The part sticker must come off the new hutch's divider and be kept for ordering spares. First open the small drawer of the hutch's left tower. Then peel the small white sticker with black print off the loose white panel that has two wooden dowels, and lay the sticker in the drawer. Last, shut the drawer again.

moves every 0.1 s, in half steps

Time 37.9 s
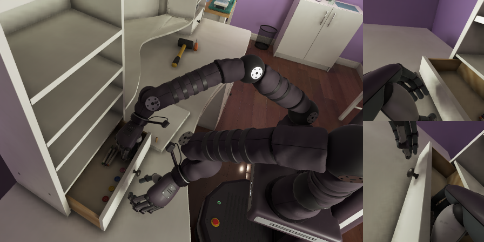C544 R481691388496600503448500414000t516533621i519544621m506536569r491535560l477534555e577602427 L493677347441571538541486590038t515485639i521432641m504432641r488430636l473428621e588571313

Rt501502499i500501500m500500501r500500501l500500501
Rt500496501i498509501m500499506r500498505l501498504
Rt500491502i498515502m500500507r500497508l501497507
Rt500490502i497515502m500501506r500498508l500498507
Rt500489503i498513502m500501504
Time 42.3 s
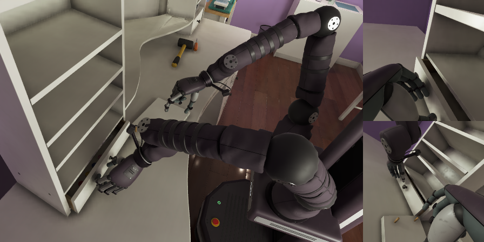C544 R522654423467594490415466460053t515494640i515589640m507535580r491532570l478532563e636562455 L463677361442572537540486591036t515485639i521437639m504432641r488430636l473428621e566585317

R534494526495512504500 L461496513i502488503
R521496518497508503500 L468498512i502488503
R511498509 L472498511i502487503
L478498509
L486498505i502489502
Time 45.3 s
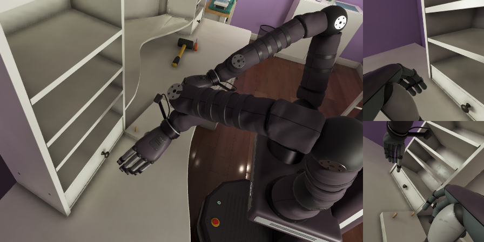C544 R526654427464593490413463467053t515494640i515589640m507535580r491532570l478532563e642562457 L486655364457588521552505585070t515501639i521415641m504416641r488415636l473412621e585571318

hold
hold
L503498500
hold
hold
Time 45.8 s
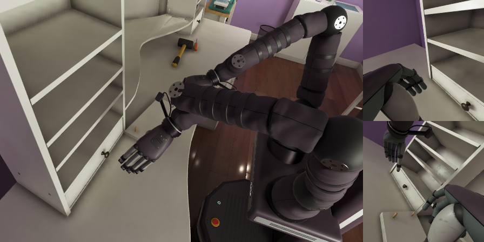C544 R526654427464593490413463467053t515494640i515589640m507535580r491532570l478532563e642562457 L487654364458588521553505585070t515501639i521415641m504416641r488415636l473412621e585571318

hold
hold
hold
hold
hold
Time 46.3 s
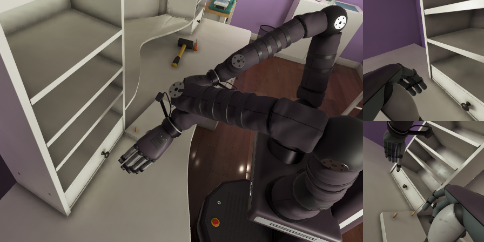C544 R526654427464593490413463467053t515494640i515589640m507535580r491532570l478532563e642562457 L487654364458588521552505585070t515501639i521415641m504416641r488415636l473412621e585571318

done
